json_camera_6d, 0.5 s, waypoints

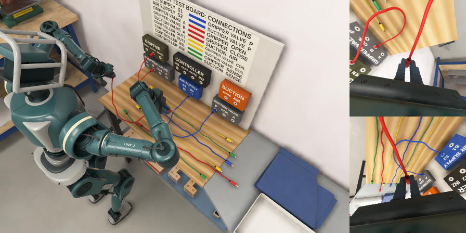R -36 -30 1129, 52 37 77, 5 -91 41, 12. L -351 -229 1340, 27 8 96, -95 20 25, 12. Base. Camera 1105, -1 -59 -81
{"right": {"position": [-0.036, -0.030, 1.129], "rotation": [-0.853, 0.173, 0.493, 0.049, -0.913, 0.406], "gripper": 0.012}, "left": {"position": [-0.351, -0.229, 1.340], "rotation": [0.171, 0.976, -0.131, -0.948, 0.199, 0.247], "gripper": 0.012}, "base": [0.000, 0.000, 0.000]}

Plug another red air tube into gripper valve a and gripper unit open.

{"right": {"position": [-0.120, -0.189, 1.207], "rotation": [-0.870, 0.369, 0.326, -0.290, -0.919, 0.266], "gripper": 0.000}, "left": {"position": [-0.285, -0.288, 1.395], "rotation": [-0.016, 0.985, -0.174, -0.861, 0.075, 0.504], "gripper": 0.000}, "base": [0.000, 0.000, 0.000]}
